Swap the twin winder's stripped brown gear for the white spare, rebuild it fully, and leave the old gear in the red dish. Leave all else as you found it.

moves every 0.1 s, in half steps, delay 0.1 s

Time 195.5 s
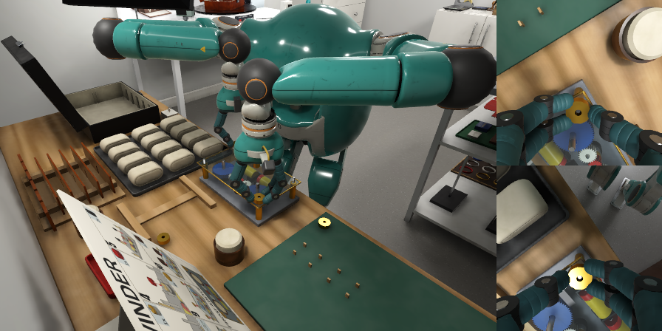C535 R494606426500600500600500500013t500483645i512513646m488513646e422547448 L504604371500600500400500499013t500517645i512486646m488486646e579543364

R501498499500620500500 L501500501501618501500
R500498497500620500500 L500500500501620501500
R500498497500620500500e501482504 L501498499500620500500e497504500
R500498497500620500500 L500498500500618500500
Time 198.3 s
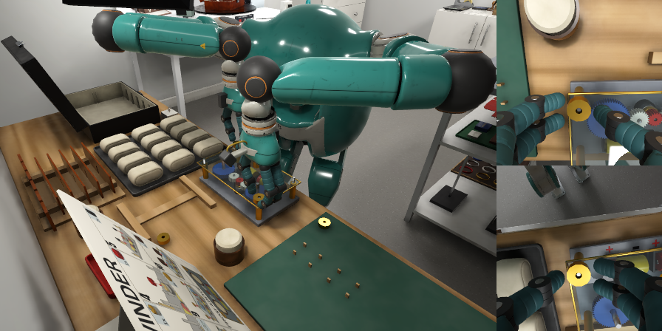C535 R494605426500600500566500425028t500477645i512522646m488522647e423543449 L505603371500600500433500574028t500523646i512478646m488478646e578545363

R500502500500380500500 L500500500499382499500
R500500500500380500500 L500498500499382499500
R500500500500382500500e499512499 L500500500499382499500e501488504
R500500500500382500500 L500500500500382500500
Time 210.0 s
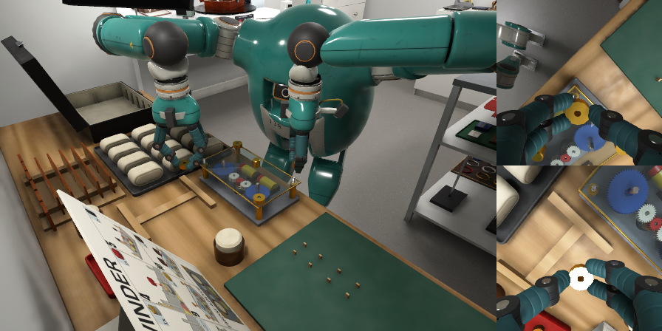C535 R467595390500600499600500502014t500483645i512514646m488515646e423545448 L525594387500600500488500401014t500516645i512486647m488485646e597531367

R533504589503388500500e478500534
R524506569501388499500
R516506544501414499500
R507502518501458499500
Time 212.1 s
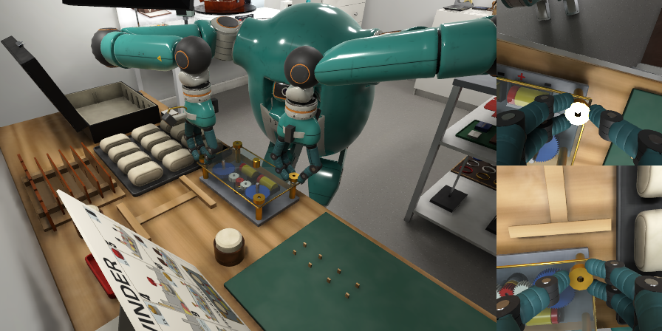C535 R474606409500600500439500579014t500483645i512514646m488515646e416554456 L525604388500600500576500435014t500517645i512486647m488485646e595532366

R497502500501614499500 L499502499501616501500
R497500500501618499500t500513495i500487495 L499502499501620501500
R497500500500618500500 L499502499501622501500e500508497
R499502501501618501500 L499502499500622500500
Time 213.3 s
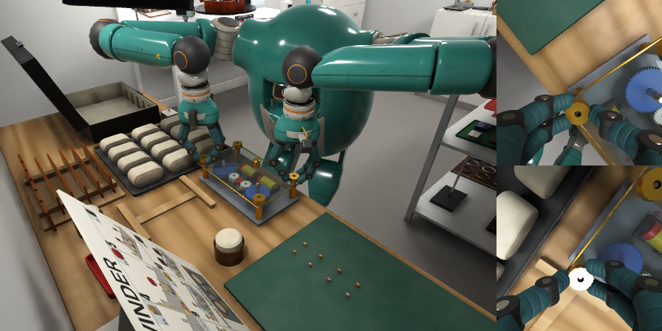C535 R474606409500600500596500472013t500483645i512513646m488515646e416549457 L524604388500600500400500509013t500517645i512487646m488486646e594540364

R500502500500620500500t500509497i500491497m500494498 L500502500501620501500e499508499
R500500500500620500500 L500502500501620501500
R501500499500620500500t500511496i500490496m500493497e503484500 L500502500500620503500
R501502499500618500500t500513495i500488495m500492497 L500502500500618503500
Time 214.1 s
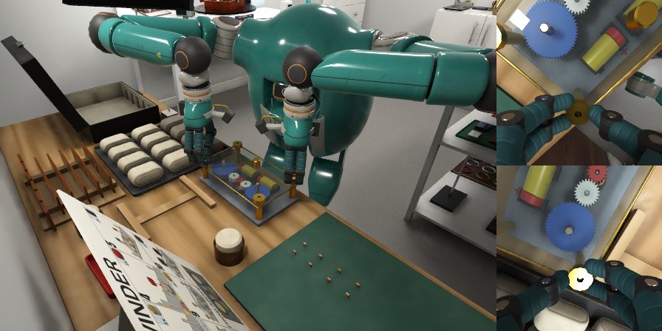C535 R474606409500600500455500411014t500483645i512513646m488514646e417546457 L524604388500600500527500596013t500517645i512487646m488486646e594545363

R500502497500618500500 L500502500501620501500
R500502497500618500500t500510496i500491497m500493498 L500502500501620501500t500488496i500508498m500508497e501506499
R500500497500618500500t500503499i500497499m500498500e503488500 L500502500501618501500t500496499i500503499m500503499
R500500497500610500500t500499500i500501500m500501500 L499502499501610501500t500501500i500499500m500499500
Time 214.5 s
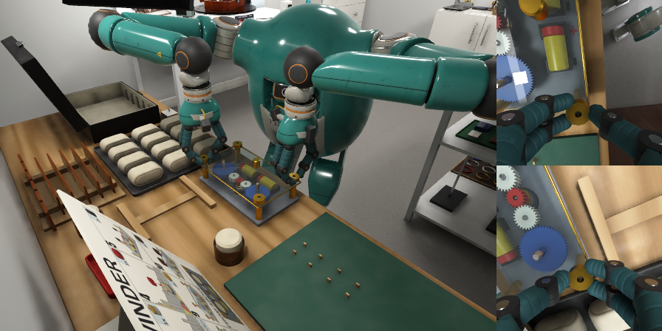C535 R474606409500600500403500477013t500483645i512513646m488515646e417544457 L525604388500600500591500541013t500517645i512487646m488486646e595547362

R499502499500570500500t500498500i500502500m500502500 L499502499500570500500t500502500i500498500m500498500
R500502500t500497500i500503500m500503500 L500502500500526500500t500503500i500497500m500496500
R500500500500504500500t500496500i500504500m500504500 Lt500503499i500496500m500495500
R500498500500492500500t500496500i500507500m500505500 L500498500500492500500t500504499i500493500m500494500
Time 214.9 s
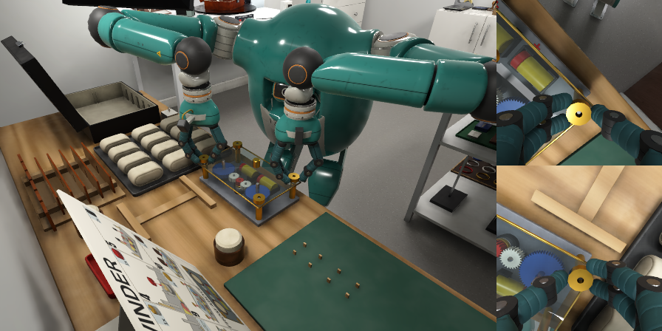C535 R474606409500600500404500529019t500481645i512516646m488517646e417543457 L525604388500600500599500489019t500520646i512485647m488484646e594548362

R499494501500452500500m500503500 L499494499500452500500t500502500i500495500
R499490501500408500500t500499500i500504500m500502500e500496503 L499490499499408499500
R499492501500386500500 L499492499499386499500e497482503
R500496500500382500500 L500496500499382499500i500499500e500482503
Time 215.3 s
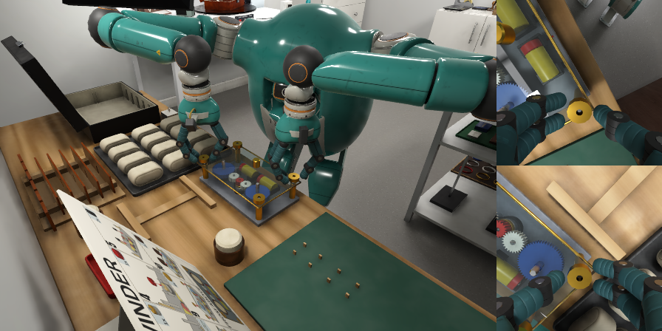C535 R474605409500600500400500495027t500477645i512522646m488521646e417543458 L524603387500600500597500523027t500523646i512479647m488478646e594548362

R500498500500380500500 L500498500499380499500
R500500500500380500500 L500500500500380500500
R500500500500382500500 L500500500500382500500e501484504
R500502500500382500500 L500500500499382499500
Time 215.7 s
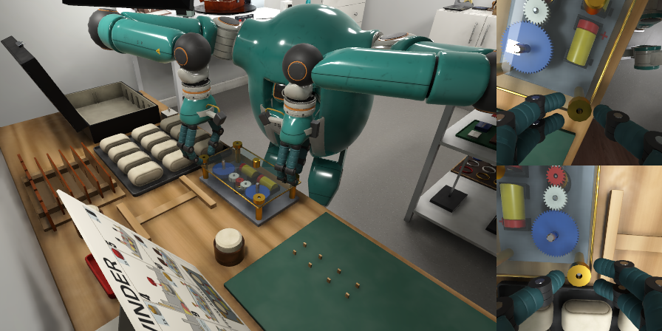C535 R474604409500600500440500420028t500477645i512522646m488522646e417544457 L524603387500600500544500590028t500523646i512478647m488478646e595545363

R500500500500382500500e499508499 L500500500499382499500
R500500500500380500500 L500500500499380499500
R500500500500380500500 L500500500499382499500
R500502500500380500500e499506501 L500500500499382499500e503486503
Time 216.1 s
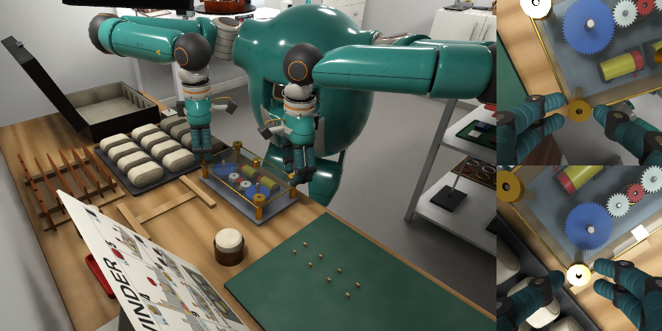C535 R474604409500600500523500403028t500477645i512522646m488522646e417547457 L524603388500600500460500591028t500523646i512478647m488478646e595542363

R500500500499382499500 L500500500499382499500
R499500501500382500500 L500500500499380499500
R499500501500382500500 L500500500499380499500e503484503
R500500500500382500500 L500500500500382500500
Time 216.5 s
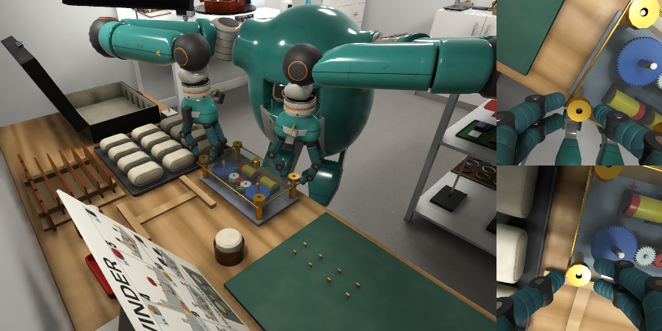C535 R474604409500600500590500455028t500477645i512522646m488522646e416549457 L524603388500600500404500527028t500523646i512478647m488478646e595539364

R501500499500380500500 L500500500500382500500
R501502499500380500500e499508499 L501500499499382499500
R500500500499380499500 L501500499499380499500e497484506
R499500501499382499500 L500500500499380499500
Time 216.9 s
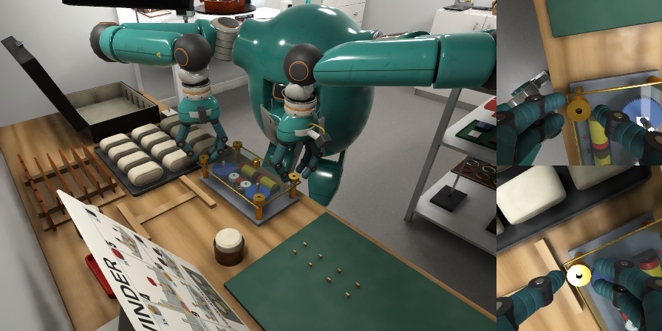C535 R474605409500600500591500541028t500477645i512522646m488522646e416551456 L524603387500600500417500444028t500523646i512478647m488478646e595537365

R500502500500382500500 L499500501499382499500
R500504500500382500500t500504500i500497500m500496500e500508497 L500504500500382497500t500495500i500504500m500503501e497486503
R500504500500382500500t500505500i500496500 L500506500500380500500t500494500i500505500m500504501
R500504500499390501500t500505500m500496500 L500504500499390499500t500494500i500505500
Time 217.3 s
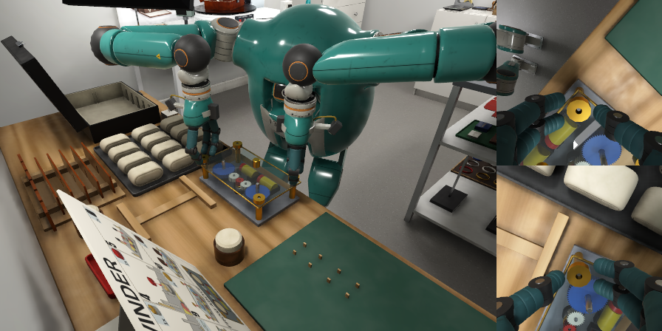C535 R474605409500600500527500596027t500478645i512522646m488521646e416553456 L524603388500600500491500400027t500522646i512479647m488478646e594534365

R500504500500428500500t500505500i500496500m500495500 L500502500499430499500i500505500m500506500
Rt500499500i500496500 L500500500500474500500t500499499i500505500m500506499
R501500501500496500500i500496500m500495500 Li500501500m500506500
Ri500496500m500501500 Lt500495498i500502499m500502499
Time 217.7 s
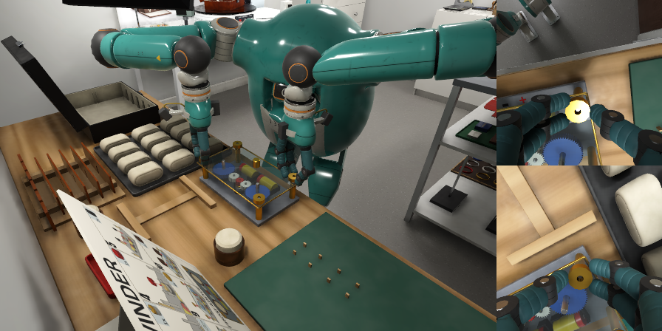C535 R474605409500600500475500597019t500481646i512517646m488516647e416555456 L524604387500600500543500409018t500519646i512484647m488483647e594532366

R500500500500508500500i500496501 L500500500500508500500t500489497i500506498m500506498
R500500500500548500500t500502499i500501500m500499499e499492504 L500502500500548500500t500483494i500510496m500509496e500500500
R500500500500594500500t500508497i500496498m500493498 L500500500501592501500t500483493i500512495m500511495
R500500500500614500500t500513495i500492496m500489496 L500500503501614501500m500512495
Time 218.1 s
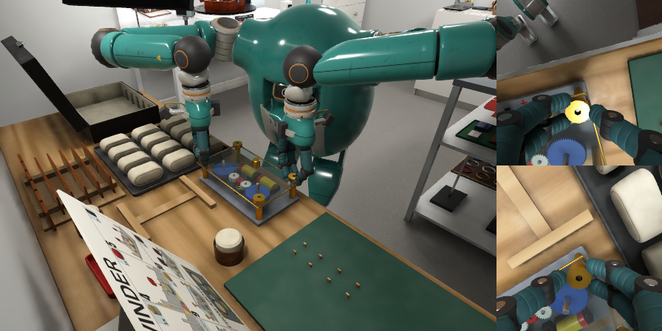C535 R474605409500600500489500599019t500479646i512515647m488517647e416554456 L524604387500600500529500404016t500517646i512484647m488484647e594533366

R500500500500618500500t500518493i500487495m500486495 L500500503501620501500t500483493i500512495
R500500500500620500500t500518493i500487495m500486495e500488503 L501500501500620500500t500481492i500514495m500514495e500510497
R500500500500620500500 L501500501501618501500t500479490i500515494m500515494
R500498500500618500500 L501500501501618501500t500478490i500516494m500516494
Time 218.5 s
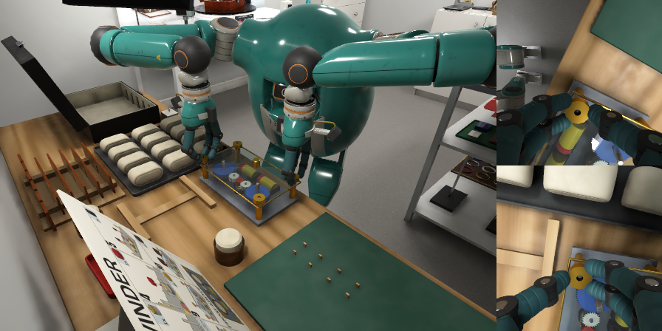C535 R474606409500600500568500573013t500483645i512513646m488513646e416552456 L524604387500600500447500416014t500516645i512485646m488485646e595536365

R500500500501618501500t500518492i500486494m500486494 L503500500501620501500e499510499
R500500500501620501500e500490500 L503500500500620500500
R500500500500620500500 L503500500500618500500
R500500500500620500500 L503500500501618501500e500512497
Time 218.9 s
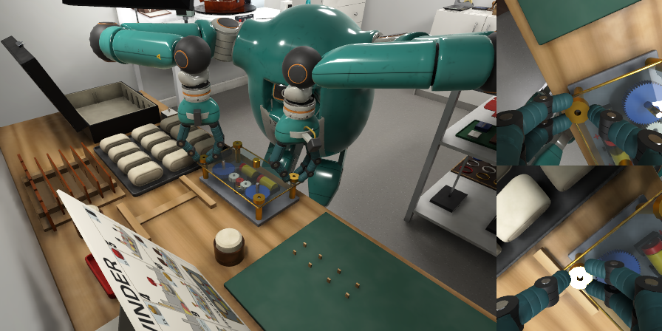C535 R474606409500600500600500495013t500483644i512513646m488513646e416551456 L524604388500600500401500487014t500516645i512486646m488486646e594538364

R501500499500618500500 L501500499501620501500
R501500499500618500500 L501500499501620501500e501504499
R501500499500620500500 L501500499501618501500
R501500499500620500500 L500500497500618503500
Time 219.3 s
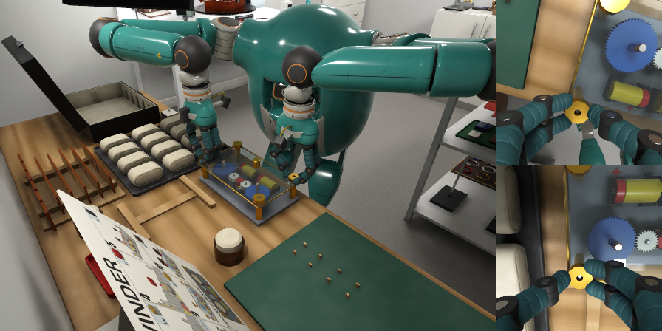C535 R474606409500600500560500420013t500483645i512513646m488513646e416549457 L524604388500600500427500568014t500516645i512486646m488486646e594541364

R500500497500620500500 L500500497500620503500
R500500497500618500500e500486503 L500500497501620501500e499512499
R500500497500618500500 L500500497501618501500
R499500499500620500500 L497500497501618501500e497510497
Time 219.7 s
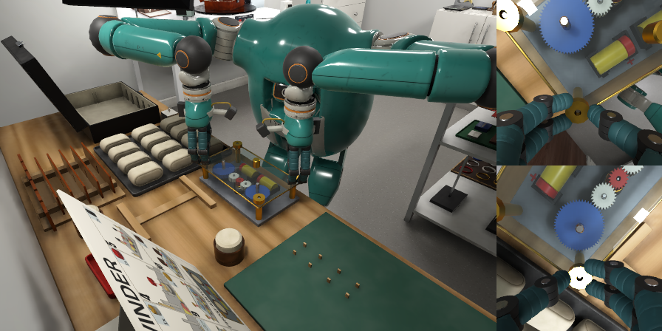C535 R474606409500600500476500403013t500483645i512513646m488513646e417547457 L524604388500600500506500600014t500516645i512486646m488486646e595544363

R499500499500620500500 L497500497501618501500
R499500499500620500500 L497500497500620503500e499508499
R499500499500620500500t500514494i500490496m500489496 L497500497500620503500t500483493i500511496m500511496
R499498499500618500500t500505499i500496499m500496499e501488501 L497500500501618501500t500494498i500504499m500504499
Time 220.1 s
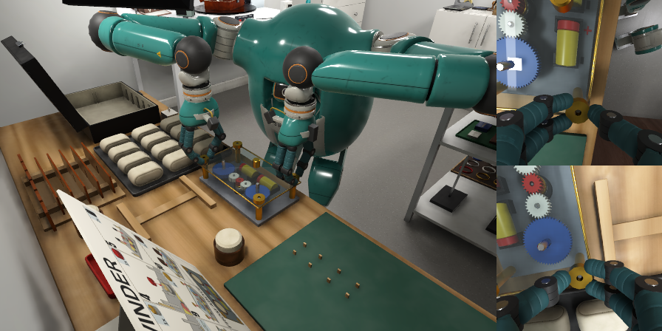C535 R474606409500600500410500456013t500483645i512513646m488513646e417545457 L525604388500600500580500560013t500517646i512486646m488486646e595546363

R499500499500610500500t500499500i500501500m500501500 L497500500501610501500t500501500i500499500m500499500
R500500500500570500500t500498500i500502500m500502500 L497500500501570501500t500502500i500498500m500498500
R500500500500526500500t500497500i500504500m500503500 L497500500500526500500t500502500i500497500m500497500
Rt500497500i500504500m500503500 Lt500503500i500496500m500496500
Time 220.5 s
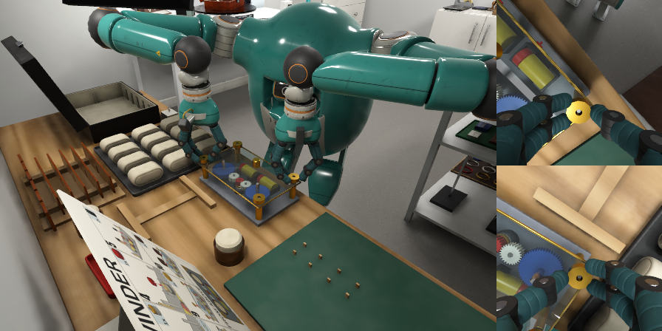C535 R474606409500600500404500528017t500481645i512514646m488515646e417543457 L525604387500600500600500491018t500519646i512485646m488484647e595548362

R500500500500492500500m500503500 L500500500500492500500t500504499i500495500m500494500
R500496500500452500500i500504500m500504500 L500496500500452500500
R500494500500408500500m500504500e500500500 L500494500499408499500t500501499i500497500m500497500e500494500
R500496500500386500500i500503500 L500494500499386499500e501484501
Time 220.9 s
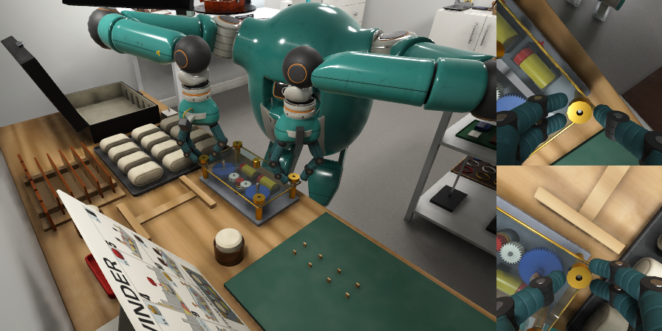C535 R474605409500600500401500515023t500478645i512518646m488518646e417544457 L524604388500600500600500504027t500523646i512480646m488479647e594548362

R500498500500382500500m500502500 L500498500499382499500
R500500500500380500500 L500498500499382499500e503482503
R500500500500380500500t500499500 L500500500500382500500
R500500500500382500500e497508500 L500500500499380499500
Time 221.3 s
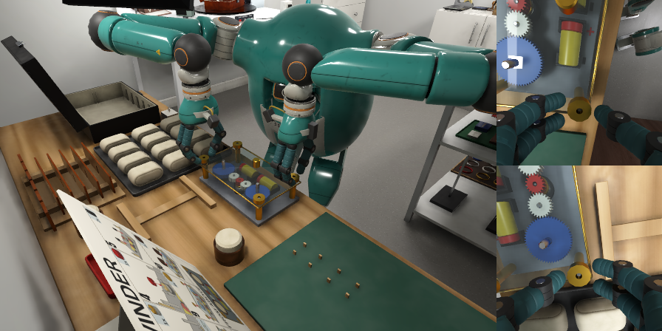C535 R474605409500600500424500435026t500478645i512521646m488521646e417545457 L524603388500600500563500577028t500524645i512479646m488478647e594544363

R500500500499382499500 L500502500499380499500
R500500500499382499500 L500500500499382499500e500488503
R499500501500380500500e500504500 L500500500499382499500
R500500500500380500500 L500500500499382499500
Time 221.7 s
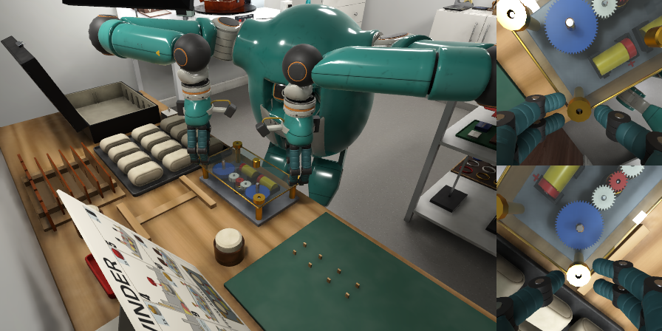C535 R474605409500600500501500400027t500477645i512521646m488521646e416548457 L524603388500600500481500598028t500524645i512479646m488478647e594542363

R500500500500382500500 L499500499499382499500
R501504501500382500500 L501502499500382500500
R500500500500380500500 L500498500499380499500e506486503
R500500500500380500500e500506497 L501500501499380499500
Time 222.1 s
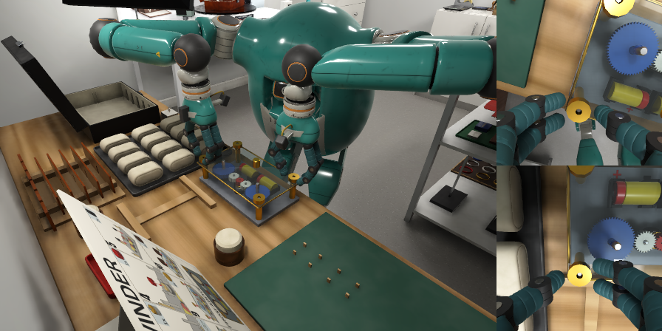C535 R474605409500600500577500437027t500477645i512521646m488521646e416550457 L524603387500600500412500548028t500524645i512479646m488478647e595540364

R500500500500382500500 L500500500499382499500
R500498500499382499500 L499498499499382499500
R500500500499382499500e500504500 L500500500499380499500e499484504
R500500500500382500500 L500500500499382499500
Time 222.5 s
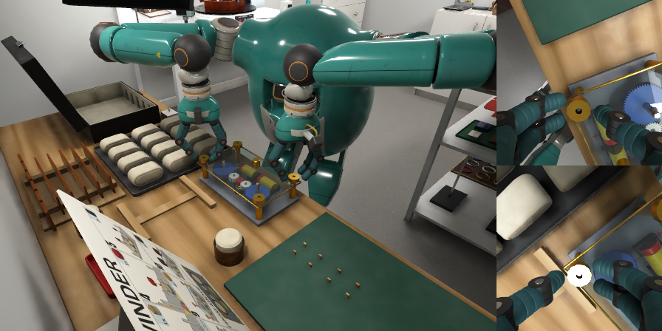C535 R474605409500600500598500519027t500477645i512521646m488521646e416552456 L524603387500600500407500463028t500523645i512479646m488478647e595537364

R500500500500380500500 L500500500499382499500
R500502500499380499500 L501502499499382499500e499486504
R500504500499382499500t500504500i500497500m500496500 L500504500499380499500t500496500i500504500m500504500
R500504500499382501500i500496500m500495500e501502499 L500504500500380500500i500505500m500505500
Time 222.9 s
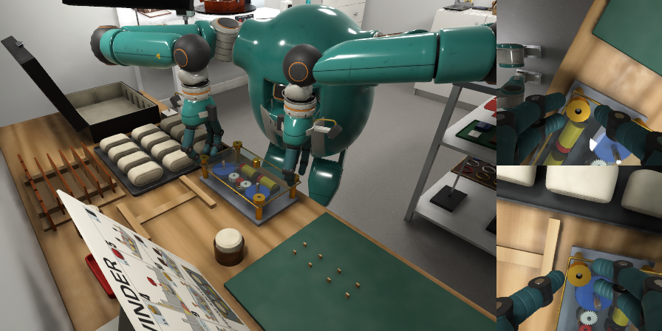C535 R474605409501600500548500588027t500477645i512521646m488521646e416553456 L524603387500600500468500405028t500524645i512479646m488478647e595534365

R500506500499390501500t500504500 L500504500500390500500t500496500m500505500
R500502500500430500500t500504500i500496500m500495500 L500502500500430500500t500496500i500505500m500505500
R500502500500472500500t500499500i500496500m500495500 Lt500496500i500500501m500505500
Rm500495500 L500500500500496500500t500501500i500499500m500505500
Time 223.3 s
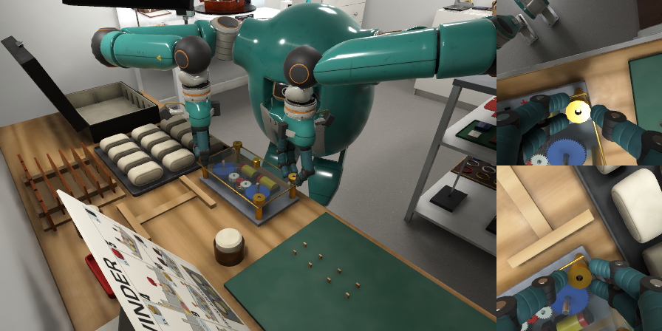C535 R474606409500600500477500597020t500480646i512517646m488517646e416554456 L524604387500600500540500409019t500519645i512483647m488483647e594532366

R501502501500500500500i500496501m500500499 Lt500499500i500501500m500501500
Rt500506498i500498499m500497498 Lt500492497i500508497m500506497
Rt500515495i500493497m500491497 Lt500483493i500513495m500511495
Rt500521492i500489495m500487495 Lm500511495
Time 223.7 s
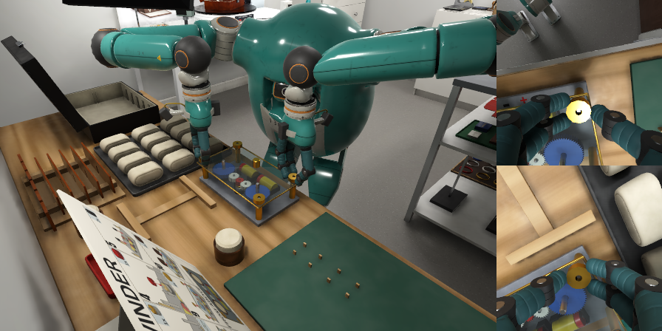C535 R474606409500600500475500597018t500479645i512515647m488515646e416555456 L524604388500600500542500409018t500519645i512483647m488485647e594532366

Rt500515494i500491496m500489496 Lt500485494i500512496m500511496
Ri500490496
hold
Rt500515494m500489496
hold
R501500501500526500500t500516494i500489496m500488496 L500498500500526500500
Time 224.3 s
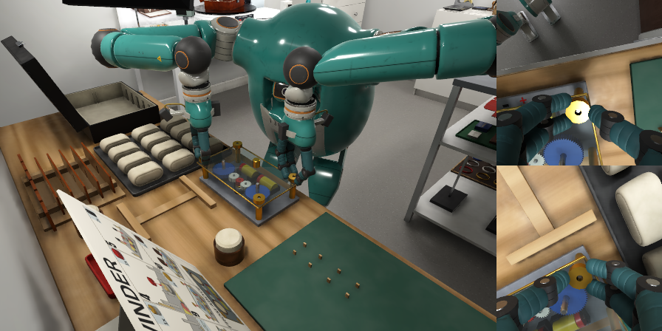C535 R474606409500600500475500597015t500482645i512515646m488514646e416555456 L524604387500600500542500409015t500517645i512484646m488486646e595532366

R501500501500574500500i500488495 L500500500500572500500
R500500500500606500500t500517493 L500500500500606500500e499506499
R500500500500618500500t500519492i500486495m500487495e499492501 L500500500501618501500
R501500501500620500500t500520491i500486494m500486494 L501498501501618501500
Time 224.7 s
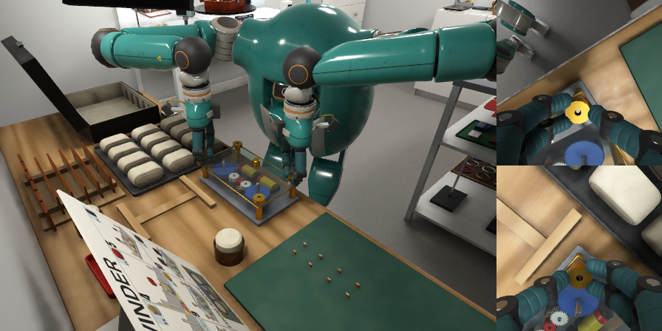C535 R474606409500600500520500598015t500482645i512514646m488513646e416555456 L524604387500600500498500400014t500517645i512485646m488486646e594533366

R501500501500618500500i500485494 L501498501501618501500
R500500500500618500500m500486494e501488501 L501500501501620501500t500485494i500512495m500512495e500508497
R500500500500620500500 L501500501501620501500t500483493i500513495m500514495
R503500500501620499500 L500500500500618503500t500482492i500514494m500514494
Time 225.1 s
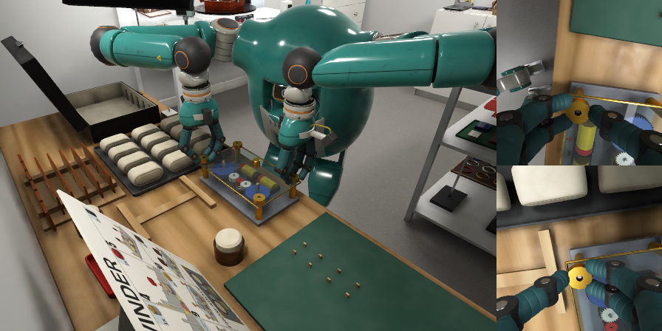C535 R474606409500600500588500547014t500482645i512514646m488513646e416553456 L524604388500600500422500438014t500517645i512485646m488486646e595536365

R503500500501618499500 L501500499500618503500t500480491i500515494m500515494
R501500499500618500500e501488501 L501500499501618501500e501508499
R501500499500620500500 L501500499500620500500
R501500499500620500500 L501498499500620500500
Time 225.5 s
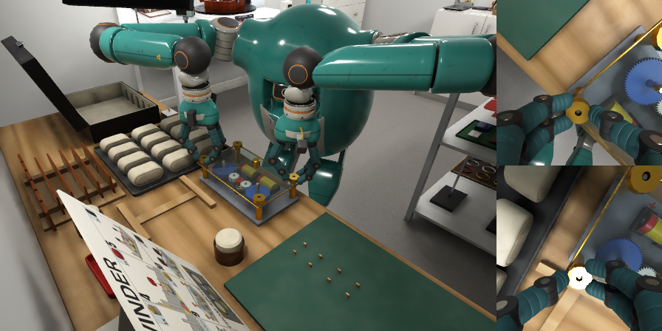C535 R474606409500600500593500462014t500482645i512514646m488513646e416551457 L524604388500600500402500520013t500517645i512486646m488487646e595539364

R501500499500618500500 L501500499501618501500
R501500499500618500500e503488500 L501500499501618501500e501510499
R501500499501620499500 L500498497501618501500
R501500499501620499500 L499498499501620501500
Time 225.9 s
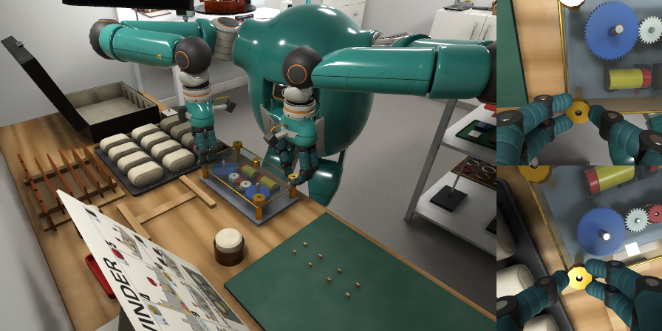C535 R474606409500600500530500405014t500482645i512514646m488513646e416549457 L524604388500600500453500588013t500517645i512486646m488487646e594542363

R501500499500618500500 L499500499501620501500e503508497
R501500499500618500500 L499500499501620501500
R501500499500620500500 L499500499501618501500
R501500499500620500500e503488500 L499500499503618503500e500512497
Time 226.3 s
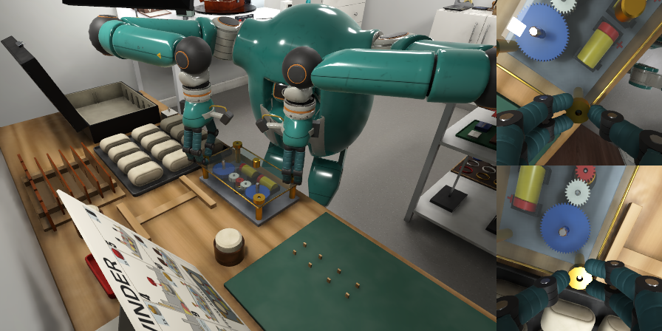C535 R474606409500600500446500416014t500482645i512513646m488513646e416547457 L525604388501600500538500592013t500517645i512486646m488487646e594544363

R501500499500620500500 L499498499503620503500
R500500500500620500500t500510496i500493497m500493497 L497498500501620501500t500490496i500507497m500507497e496508499
R500500500500620500500t500499500i500499500m500499500 L497500500501620501500t500500499i500501500m500501500
R500500500500592500500t500498500i500501500m500501500 L497500500501592501500t500501500i500499500m500498500
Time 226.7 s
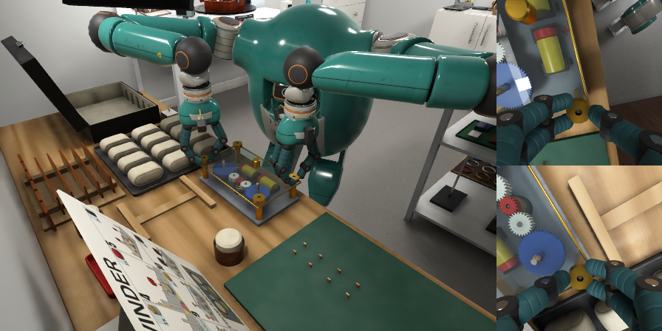C535 R474606409500600500401500489014t500483645i512514646m488514646e417545457 L525604387500600500595500530014t500517645i512486646m488487646e595547362

R500500500500544500500t500497500i500502500m500502500 L499500501501546501500t500502500i500497500m500497500
R500500500500512500500t500497500i500503500m500503500 L500500500500512500500t500502500i500496500m500496500
Rt500497500 Lt500503500i500496500m500496500
R500498500500474500500t500499500i500502500m500502500e500494500 L500498500500474500500i500497500e499490501
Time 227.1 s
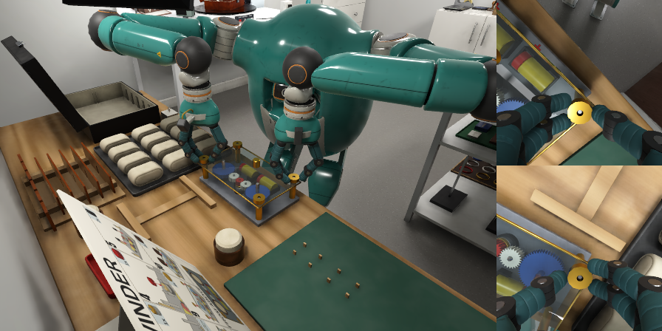C535 R474606409500600500405500530020t500479645i512517646m488517646e417545457 L524604388500600500599500488020t500521645i512484646m488485646e594548362

R500494500500428500500i500503500m500503500 L500494500499428499500t500501500i500497500m500495500
R500494500500394500500i500503500m500503500 L500494500499394499500
R500498500500382500500m500503500 L500498500499382499500i500498500e500488500
R500500500500380500500t500499500i500502500 L500500500499380499500
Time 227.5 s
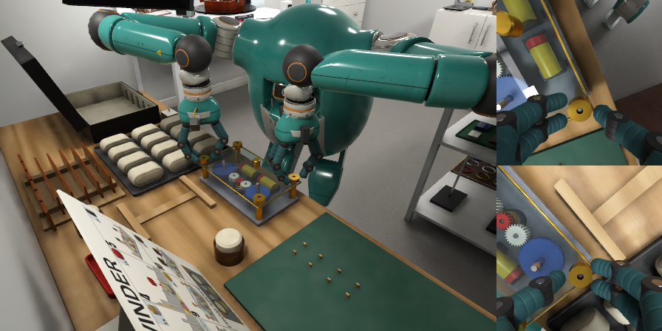C535 R474605409500600500401500485025t500478645i512520646m488520646e417545457 L524603388500600500594500533026t500523645i512480646m488480646e594546362

R500500500500382500500e499504499 L500498500500382500500i500499500e503484500
R500500500500382500500m500501500 L500500500500382500500
R500500500500380500500 L500500500499380499500
R500502500500380500500 L500502500499380499500e500488503
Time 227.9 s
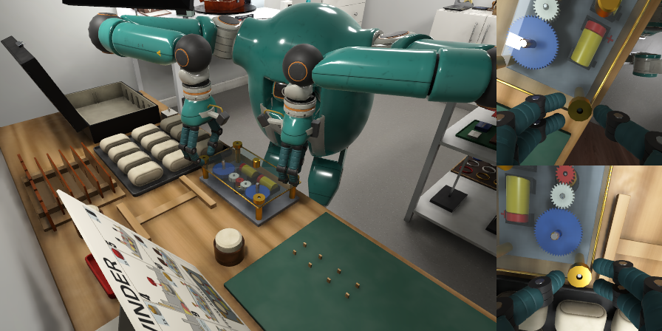C535 R474605409500600500448500415027t500477645i512521646m488521646e417546457 L524603387500600500535500594027t500523645i512479646m488479646e595543363

R499500499500382500500e499508499 L500500500499382499500
R499498501500382500500 L501498499499382499500
R500496500499380499500 L500496500499380499500e500486503
R500502500500380500500 L500500500499380499500
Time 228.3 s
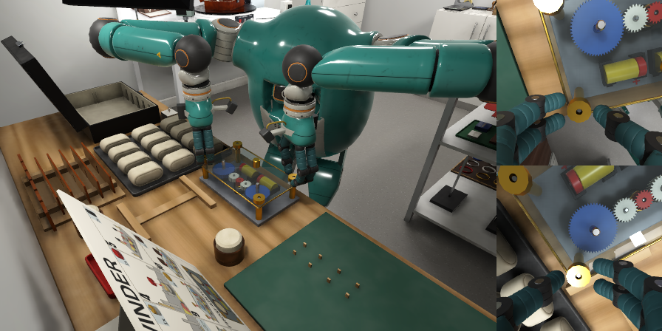C535 R474605409500600500533500405028t500477645i512522646m488522646e416549457 L524603387500600500450500587027t500523645i512479646m488479646e595541364

R500502500500382500500 L500500500499382499500e503484503
R500502500500382500500 L500502500499382499500
R500498500500380500500e500502500 L500500500499380499500
R500500500500380500500 L500500500499380499500
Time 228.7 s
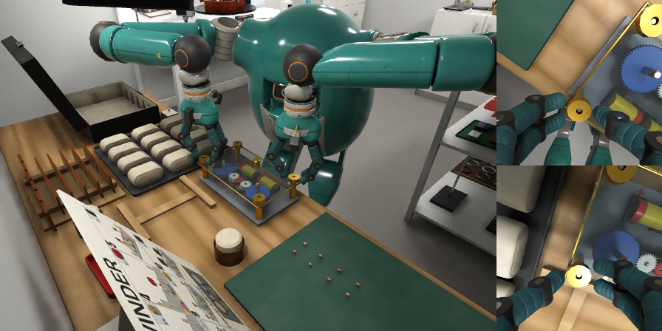C535 R474605409500600500594500465028t500477645i512522646m488522646e416551456 L524603387500600500402500517027t500523645i512479646m488479646e595538364

R500500500500382500500 L500500500499382499500
R500502500500382500500 L500502500499382499500e501486504
R500500500499380499500e500504500 L500498500499380499500
R500502500499380499500 L501500499499380499500
